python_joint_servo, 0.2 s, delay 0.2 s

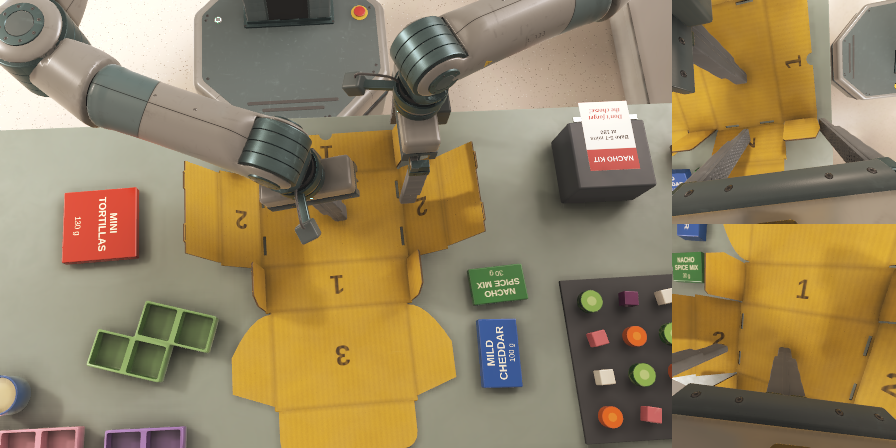R joints 90 10 -87 76 -84 77 -116, 672 87 15, 1 30 -95, 2 -95 -30, 0. L joints 97 40 -90 107 93 -91 -22, 597 193 47, 7 0 -100, -100 -1 -7, 128. Torso joints 531. Base. Camera 938 61 899, -27 2 -96, 6 100 1
right.servo_j([1.568, 0.176, -1.515, 1.319, -1.471, 1.344, -2.027])
right.gripper.move(0.000)
left.servo_j([1.695, 0.700, -1.576, 1.871, 1.617, -1.583, -0.387])
left.gripper.move(0.128)
torso.move(0.531)
base.move(0.000, 0.000, 0.000)

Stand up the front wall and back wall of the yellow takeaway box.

right.servo_j([1.557, 0.171, -1.523, 1.308, -1.474, 1.342, -2.032])
left.servo_j([1.758, 0.675, -1.565, 1.791, 1.600, -1.592, -0.442])
torso.move(0.529)
